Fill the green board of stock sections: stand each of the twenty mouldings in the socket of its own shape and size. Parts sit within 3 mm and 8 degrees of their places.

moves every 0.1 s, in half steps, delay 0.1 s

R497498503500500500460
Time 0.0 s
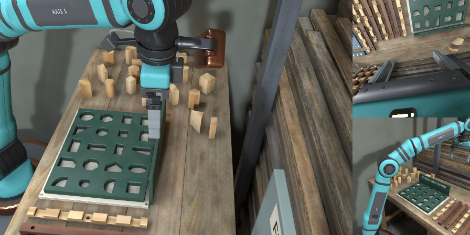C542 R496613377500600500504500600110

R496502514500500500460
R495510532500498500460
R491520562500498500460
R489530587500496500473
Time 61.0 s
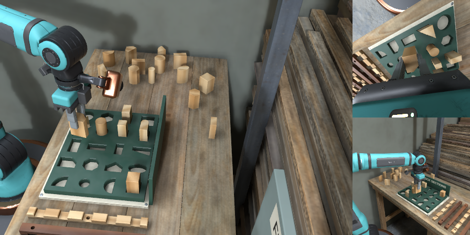C542 R439667425500600501526499597031

R465564438498476501500
R481564467498486501500
R490552485
R495530497
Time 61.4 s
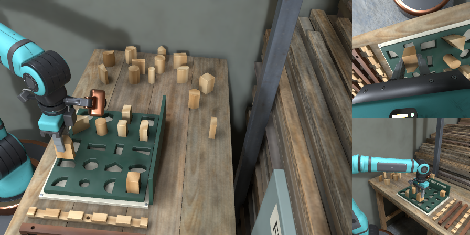C542 R432676413500600501509500600031

hold
hold
hold
hold
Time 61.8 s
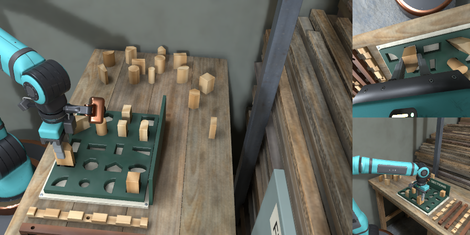C542 R431680412500600500508500600031

R499500498
R499502498
R498506501
R498510501
R498512501
R498512501
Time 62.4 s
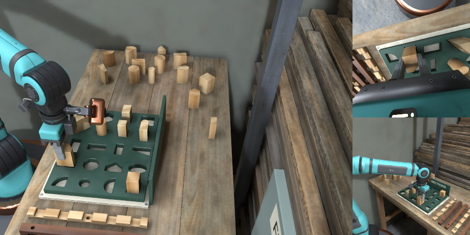C542 R432681412500600500508500600031

R498512501
R497514500
R497514500
R497512500
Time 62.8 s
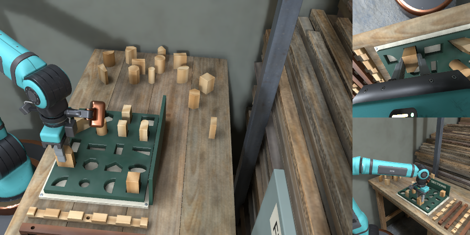C542 R432684412500600500508500600031

hold
R498502501
hold
hold
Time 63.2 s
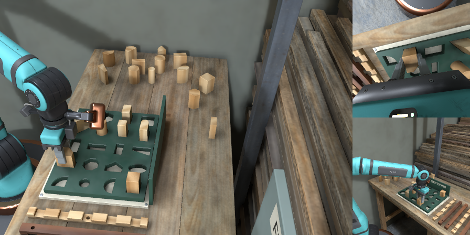C542 R431685412500600500508500600031

R498498501
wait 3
R497498500500500500510
R497498500500500500509
hold
hold
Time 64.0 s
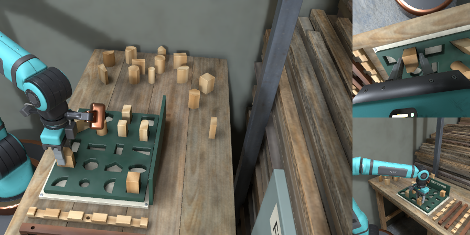C542 R431685412500600500508500600040

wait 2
R500478500
R500456500
R511426504502494499500
R527410511502488499500
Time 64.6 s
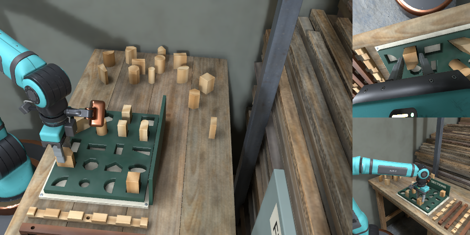C542 R432681412500600500508500600040

R560410523500474500500
R589426533500462500500
R612452542500452500500
R623476546500448500500
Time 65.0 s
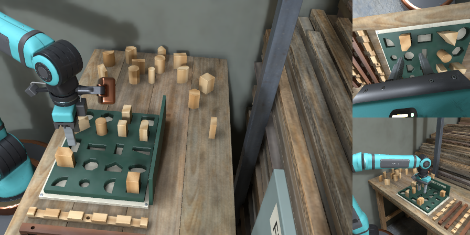C542 R442668416500600500493500600040

R630490548502446499500
R632498550502446499500
R632500550502446499500
R632502550502446499500
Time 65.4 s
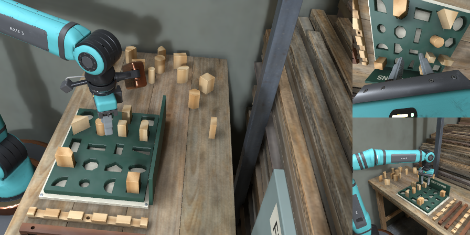C542 R463666423500600500463500593040

R632502550502444499500
R633502551502444499500
R633502551500444497500
R632500550500446497500
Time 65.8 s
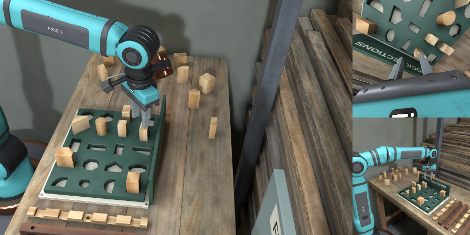C542 R486666431499600500436499577040

R632500550502446499500
R630500548500446500500
R632500550500444500500
R630502551499444498500
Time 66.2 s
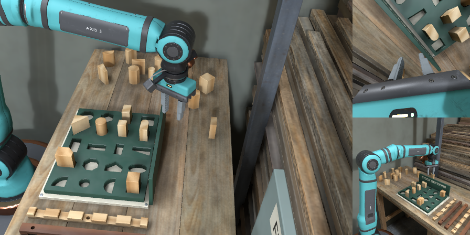C542 R508667439499600500415499553040

R629512550502446499500
R622524547502450499500
R601544538502458499500
R577556530502468499500
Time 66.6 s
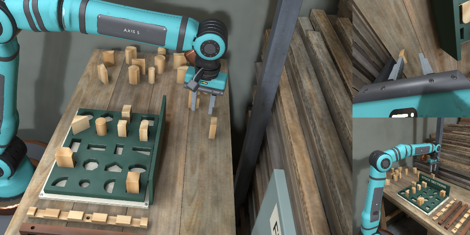C542 R529669447499600500403499525040

R544556518499480498500
R520546509
R505528503
hold
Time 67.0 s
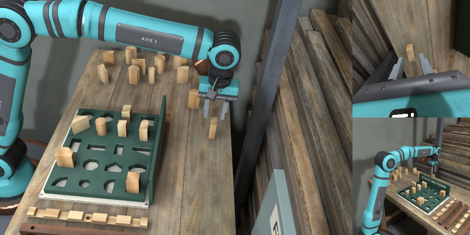C542 R537678450500600500401500513040

R500504500502500499500
hold
R498498501
hold
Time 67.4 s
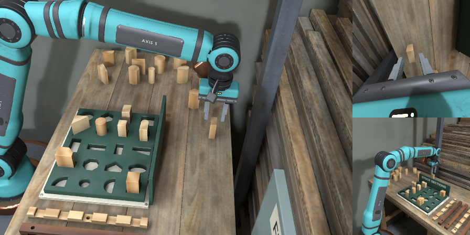C542 R537679450500600500401500513040

hold
R497516500
R497532500
R498542501
R498534501
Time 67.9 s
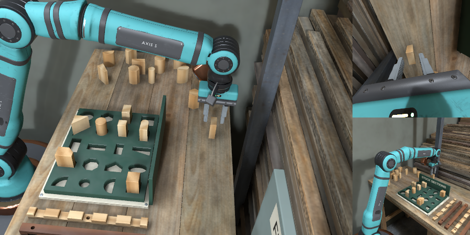C542 R537683450500600501401500513040

R498524501
R497514500
hold
R498502501
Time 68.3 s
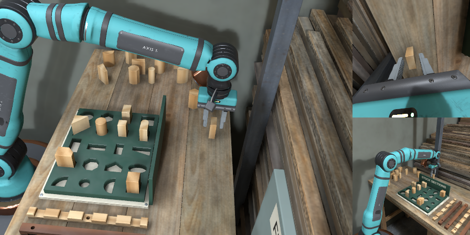C542 R537687450500600500401500513040

hold
hold
hold
R497498500500500500460
hold
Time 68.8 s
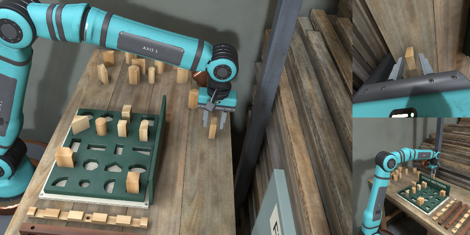C542 R537688450500600500401500513040

hold
hold
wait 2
R497476500
R497452500
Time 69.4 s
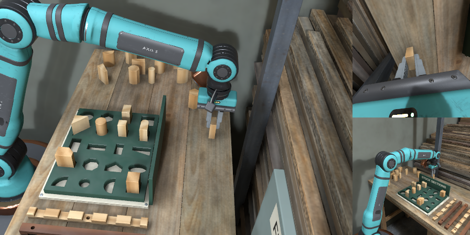C542 R537688450500600501401500513018

R493418498
R486394496
R468378490
R449376482
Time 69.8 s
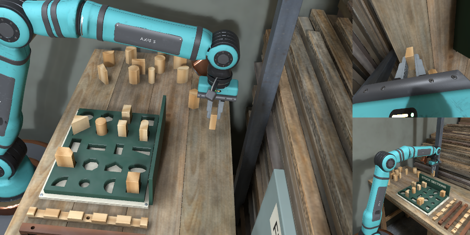C542 R536675450500600501401500513018

R420392472498498501500
R396418464
R378450458
R367474454500498500500
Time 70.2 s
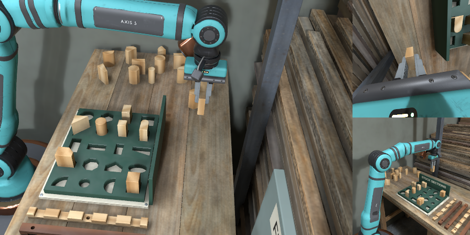C542 R523658445500600500401500512018

R363490452
R360496452500496500500
R361498454
R361500454
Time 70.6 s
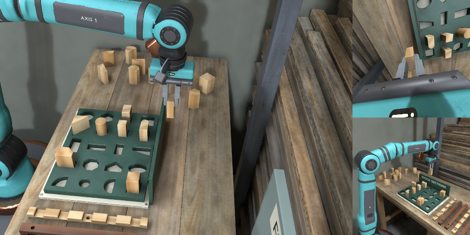C542 R501656437501600501401501510018

R361506454500498503500
R365520456500498503500
R380550461
R401578468498498501500
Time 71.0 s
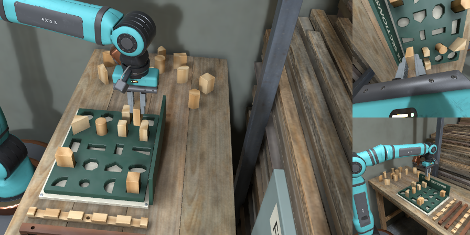C542 R478658430500600501400500509018

R431596476
R459596487
R479580494500500500500
R490558500
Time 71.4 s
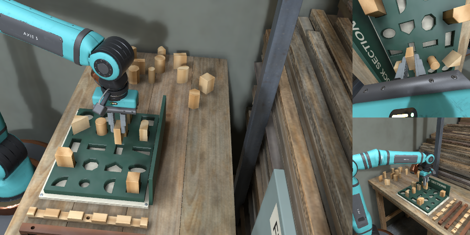C542 R467674426500600500400500508018

R496532501
hold
hold
hold
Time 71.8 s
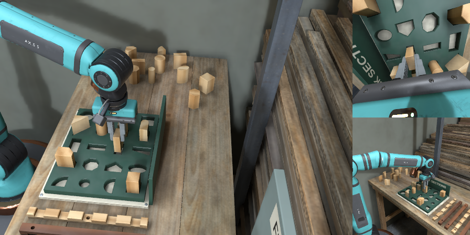C542 R467680426500600500400500508018

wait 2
R497502500
R497504500
R497510500
R498510501
R498512501
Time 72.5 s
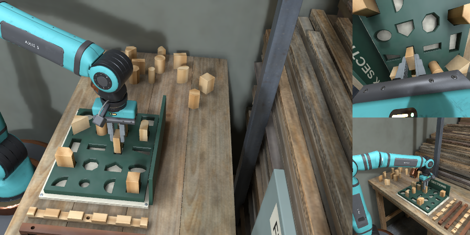C542 R467681426500600500400500508018

R498512501
R498512501
R498512501
R498512501
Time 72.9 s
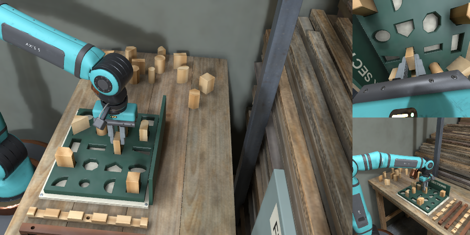C542 R467683426500600500400500508018

R498510501
hold
hold
hold
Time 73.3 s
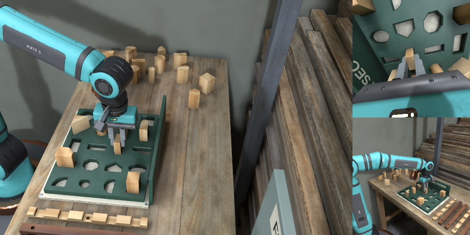C542 R467685426500600500400500508018

hold
hold
R498500501
R498502501
hold
hold
R498498501
hold
hold
hold
R498498501500500500528
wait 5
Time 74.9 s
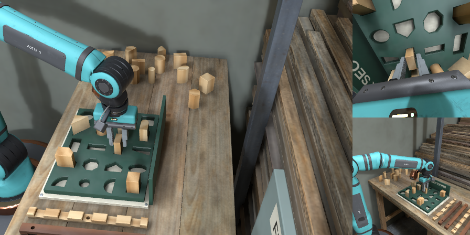C542 R467685426500600500400500508039

hold
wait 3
R498480501
R500458503
R506428511500504500500
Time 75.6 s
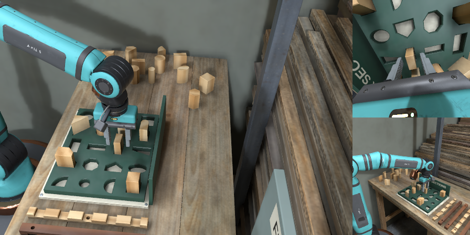C542 R467684426500600500400500508046

R517412520500510500500
R537412542500520500500
R558424564500530500500
R576450583500538500500
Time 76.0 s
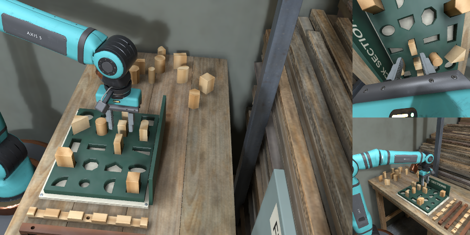C542 R470671430500600500401500515046

R585472591500544500500
R589488595500546500500
R588496598502546499500
R590500600500546497500
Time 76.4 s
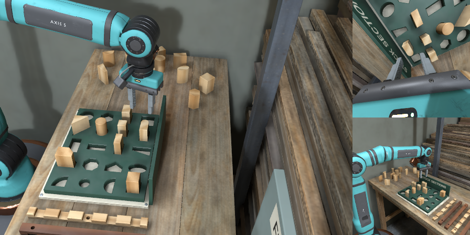C542 R485666445499600500408499539046

R590502600500546497500
R591502598502546499500
R588502598502546499500
R590502597502546499500
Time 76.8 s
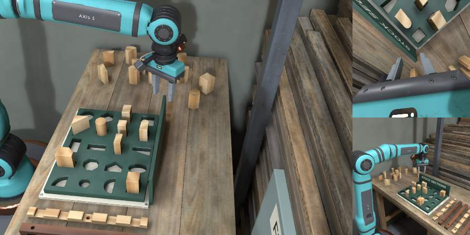C542 R500666461500600500421500562046

R588504598500546500500
R589514595500546500500
R583528592502544499500
R569546575502536499500
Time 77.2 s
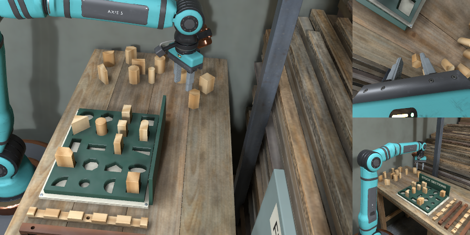C542 R515668477499600500440500580046

R550558557502526499500
R529556533502516499500
R513546515
R504526505
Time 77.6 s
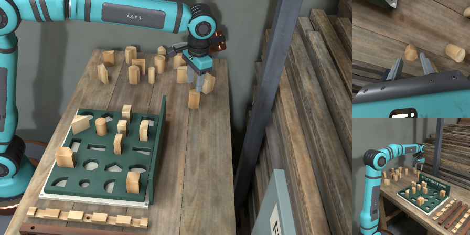C542 R524677486499600500453499588046

hold
hold
hold
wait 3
R497496497
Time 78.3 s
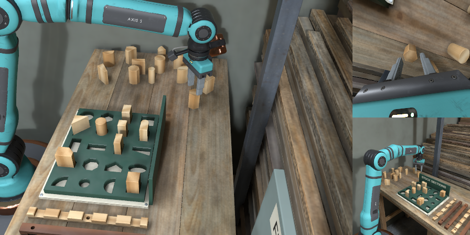C542 R524679486500600501454499589046

hold
hold
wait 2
R497516500499502498500
R497534500
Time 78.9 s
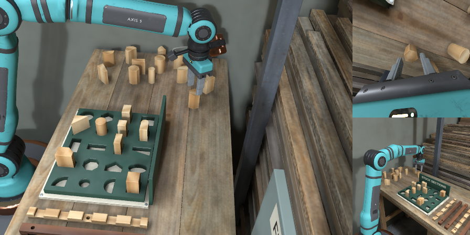C542 R524679486500600501454499589046

R498542501
R500536500500502500500
R499524498
R499516498
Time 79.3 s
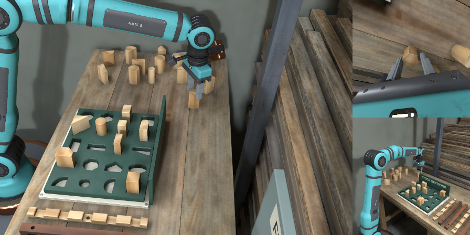C542 R524685486500600500455500589046

hold
hold
hold
R497498500
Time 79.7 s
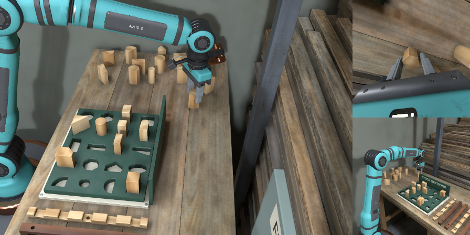C542 R524688486500600500455500589046

hold
hold
R497498500500500500460
R497498500500500500460
R497498500500500500464
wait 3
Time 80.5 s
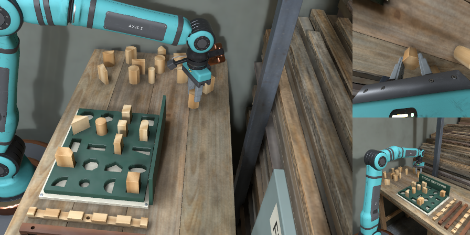C542 R524688486500600500455500589035

R496478498
R489458496
R464440488
R435436478
R405444467
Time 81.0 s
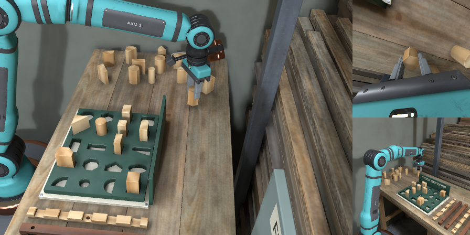C542 R522683486500600500455500589035

R388450458500502500500
R379460454
R375462452
R375464452
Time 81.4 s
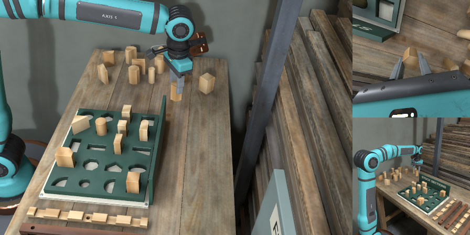C542 R506675480500600500456500590035

R374464454
R374466454498502501500
R374466454
R374470454
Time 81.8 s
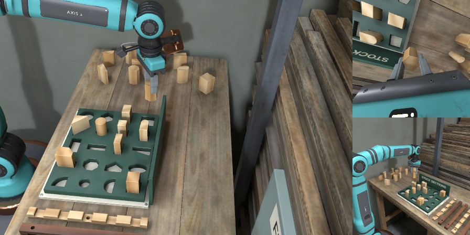C542 R485669472500600500456500590035

R374476454
R378500455500502500500
R388526458
R415556469
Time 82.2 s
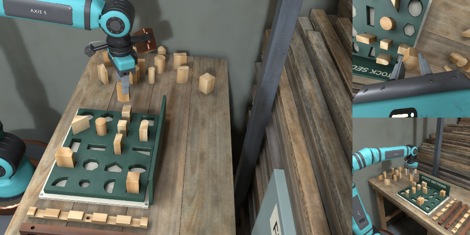C542 R464665464500600500457500590035

R445570480
R472568492
R489552496
R494530499
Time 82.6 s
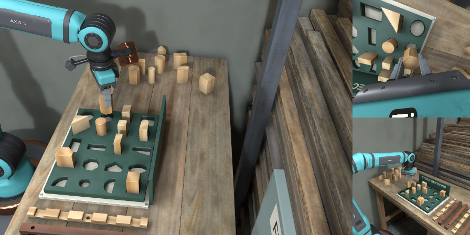C542 R453676460500600500457500590035

R497512500
hold
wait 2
R498500501
R498502501
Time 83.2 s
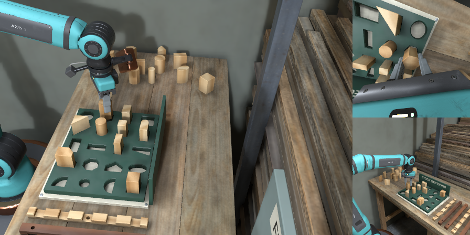C542 R453680460500600500457500590035

R498506501
R497510500
R497512500
R497514500
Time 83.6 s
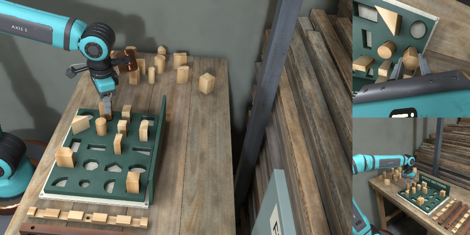C542 R453681460500600500457500590035

R500512500
R500512500
R498512501
R497512500
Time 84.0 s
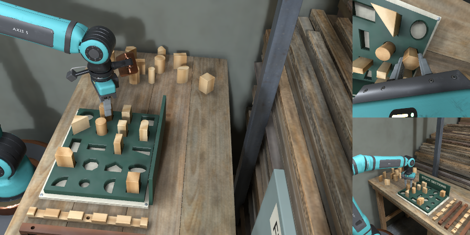C542 R453684460500600500457500590035

R497508500
hold
hold
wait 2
R498500501500500500514
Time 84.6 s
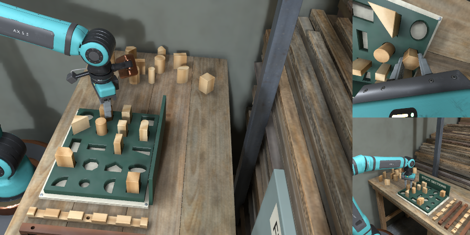C542 R453685460500600500457500590035

hold
hold
hold
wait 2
R497476500
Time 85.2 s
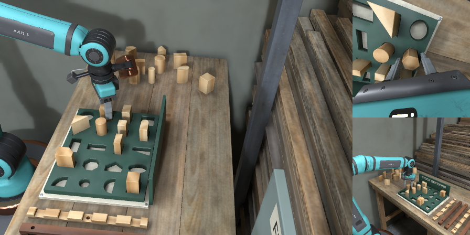C542 R453685460500600500457500590049

R498454501
R502424512
R507412528500504500500
R516426564500508500500
